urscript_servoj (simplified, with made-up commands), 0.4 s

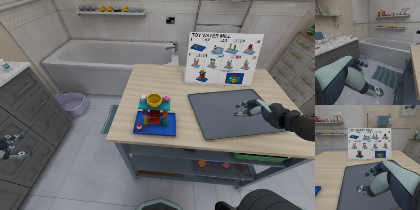R joints 130 119 84 134 68 4 -18, 386 -398 151, 47 58 -66, 77 -64 -1, 20, tips 13 17 105, 13 62 106, 6 37 62, -9 34 55. L joints 138 114 80 138 73 5 -11, 393 361 158, 43 -58 -69, -80 -59 0, 48, tips 13 2 105, 12 -81 105, 5 -36 62, -9 -34 55. Torso joints 667. Base. Head -12 48. Camera 128 -16 549, 65 -14 -74, -21 -98 0
right: servoj([2.2740, 2.0756, 1.4661, 2.3379, 1.1847, 0.0683, -0.3062])
right: rq_move(192)
right: set_thumb([0.013, 0.017, 0.105])
right: set_index([0.013, 0.062, 0.106])
right: set_middle([0.006, 0.037, 0.062])
right: set_ring([-0.009, 0.034, 0.055])
left: servoj([2.4078, 1.9819, 1.3877, 2.4163, 1.2728, 0.0938, -0.1931])
left: rq_move(102)
left: set_thumb([0.013, 0.002, 0.105])
left: set_index([0.012, -0.081, 0.105])
left: set_middle([0.005, -0.036, 0.062])
left: set_ring([-0.009, -0.034, 0.055])
set_torso([0.667])
set_base([0.000, 0.000, 0.0000])
set_head([-0.2086, 0.8377])

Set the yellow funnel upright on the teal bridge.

right: servoj([2.2731, 2.0790, 1.4605, 2.3389, 1.1802, 0.0718, -0.3101])
right: rq_move(194)
right: set_thumb([0.013, 0.016, 0.105])
right: set_index([0.012, 0.062, 0.105])
left: servoj([2.2587, 2.1049, 1.5085, 2.3522, 1.2109, 0.0512, -0.3193])
left: set_thumb([0.013, 0.003, 0.105])
left: set_index([0.013, -0.081, 0.105])
set_torso([0.668])
set_base([0.000, 0.000, 0.0003])
set_head([-0.2072, 0.8377])
